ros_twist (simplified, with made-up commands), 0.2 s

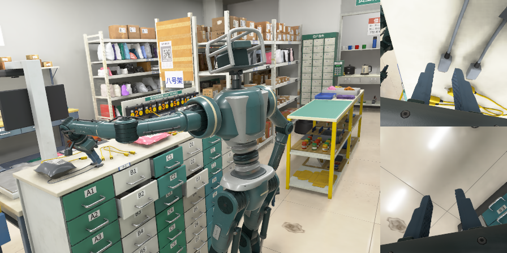R 93 -379 584, -1 -1 -100, 44 90 -1, 34. L 405 548 1082, 7 -46 -89, 98 17 -1, 26. Base. Camera -805 1013 1515, 74 -63 -24, -66 -75 -6

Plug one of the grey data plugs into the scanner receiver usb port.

right_twist: {linear: {x: 0.000, y: 0.000, z: 0.000}, angular: {x: 0.00, y: 0.00, z: 0.00}}
right_gripper: {position: 0.034}
left_twist: {linear: {x: 0.002, y: -0.017, z: -0.072}, angular: {x: 0.00, y: 0.00, z: 0.00}}
left_gripper: {position: 0.026}
cmd_vel: {linear: {x: 0.000, y: 0.000}, angular: {z: 0.00}}
